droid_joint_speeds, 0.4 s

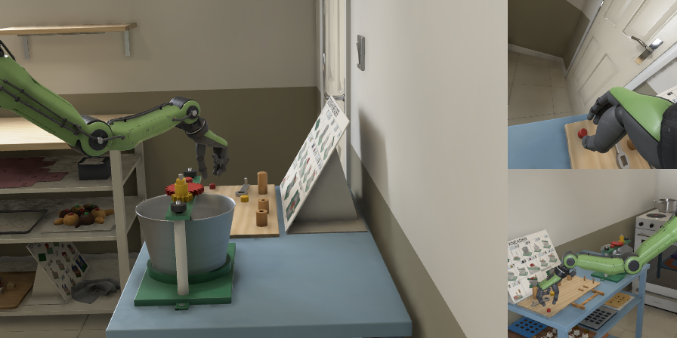R joints 46 -7 55 -65 -8, 714 -75 58, -1 0 -100, 98 19 -1, 30, tips 15 24 124, 23 69 125, 6 69 125, -10 41 66. Torso joints 697. Base. Camera -380 -1815 571, 56 79 -24, 81 -59 -3

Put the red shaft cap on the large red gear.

[0.00, 0.01, -0.12, 0.12, 0.02, 0.68, 0.000, 0.000, 0.000, 0.000, 0.000, 0.000, 0.000, 0.000, 0.000, 0.000, 0.000, 0.000, 0.000, 0.000, 0.000, 0.000]
